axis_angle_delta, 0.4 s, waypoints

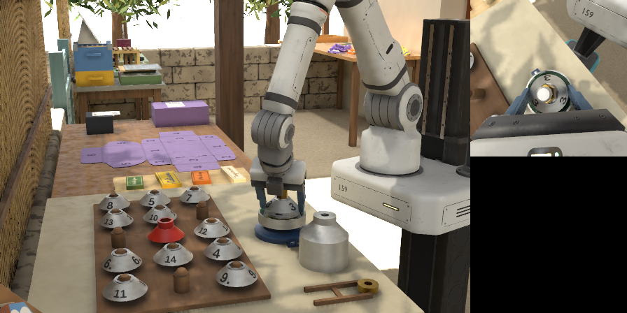R 391 -3 61, -37 -33 -87, -65 76 -1, 76. Camera 1128 961 511, -52 -81 -27, -84 54 -1

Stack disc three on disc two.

position: -0.1 -0.1 -0.1; rotation: -0.38 -0.92 -0.13 0.2; gripper: 8.9
